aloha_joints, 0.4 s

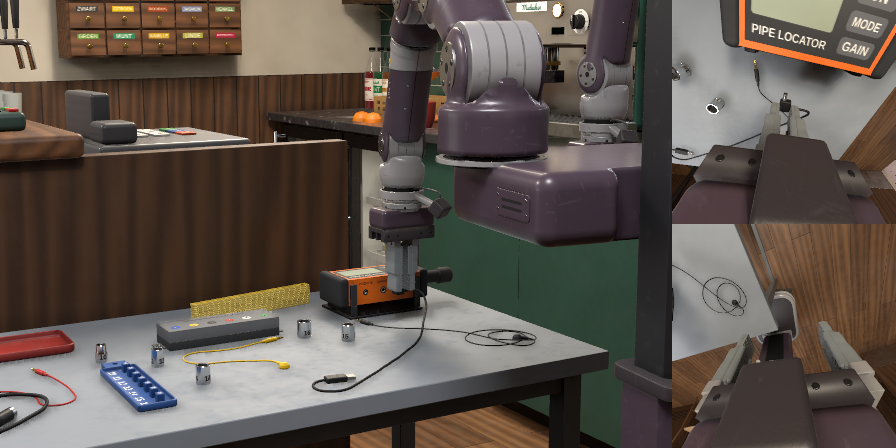R joints -11 16 29 124 0 10 11, 322 -138 178, 0 0 -100, 0 -100 0, 94. L joints -10 54 21 79 -1 26 19, 495 116 69, 0 1 -100, 15 -99 -1, 14. Torso joints 799. Base. Camera -1064 791 455, 93 -34 -17, -34 -94 -1
[-0.169, 0.947, 0.363, 1.383, -0.019, 0.449, 0.338, 0.15, -0.194, 0.287, 0.502, 2.172, -0.004, 0.180, 0.198, 1.00, 0.799, 0.000, 0.000, 0.000]

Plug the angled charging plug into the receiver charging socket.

[-0.163, 1.079, 0.292, 1.216, -0.009, 0.540, 0.315, 0.00, -0.194, 0.287, 0.502, 2.172, 0.000, 0.181, 0.194, 1.00, 0.799, 0.000, 0.000, -0.001]
